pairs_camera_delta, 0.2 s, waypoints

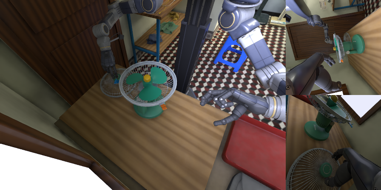R -175 -145 821, 8 57 82, 19 80 -57, 68, tips 15 5 125, 24 88 125, 6 88 125, -10 40 66, -22 39 59. L 227 58 441, -81 52 28, 38 82 -43, 60, tips 15 -9 124, 24 -84 126, 7 -84 126, -10 -40 66, -21 -39 60. Base. Camera 686, -8 -57 -82

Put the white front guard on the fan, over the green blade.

R: position x=+0 y=+2 z=+3 grip=-1 thumb thumb_x=+0 thumb_y=+0 thumb_z=+0 index index_x=+0 index_y=+0 index_z=+0 middle middle_x=+0 middle_y=+0 middle_z=+0 ring ring_x=+0 ring_y=+0 ring_z=+0 little little_x=+1 little_y=+0 little_z=+0 | L: position x=+0 y=+0 z=+0 grip=-1 thumb thumb_x=+0 thumb_y=+0 thumb_z=+0 index index_x=+0 index_y=+0 index_z=+0 middle middle_x=+0 middle_y=+0 middle_z=+0 ring ring_x=+0 ring_y=+0 ring_z=+0 little little_x=+0 little_y=+0 little_z=+0 | base forward=+0 left=+0 turn_left=+0.0
